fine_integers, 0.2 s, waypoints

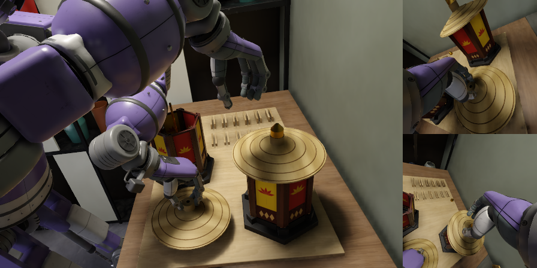R 548 -80 324, 0 1 -100, 77 64 0, 34, tips 15 22 124, 21 72 125, 4 71 125, -12 72 122. L 413 -115 96, 0 -1 -100, -87 -49 1, 18, tips 15 -30 124, 24 -64 126, 6 -62 125, -10 -42 56. Base. Camera 513 -567 564, -8 84 -54, 99 0 -15
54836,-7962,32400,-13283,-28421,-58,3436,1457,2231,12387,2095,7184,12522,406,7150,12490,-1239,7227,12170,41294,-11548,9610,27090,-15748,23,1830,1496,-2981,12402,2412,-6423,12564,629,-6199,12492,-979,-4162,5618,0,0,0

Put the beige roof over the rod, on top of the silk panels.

54832,-7971,32405,-13285,-28424,-59,3373,1460,2204,12392,2092,7188,12520,409,7181,12474,-1242,7197,12173,41007,-11190,19248,27225,-15676,-37,238,1703,-4881,11803,2198,-5239,12183,576,-5493,12192,-977,-4316,5566,-22,-1,0
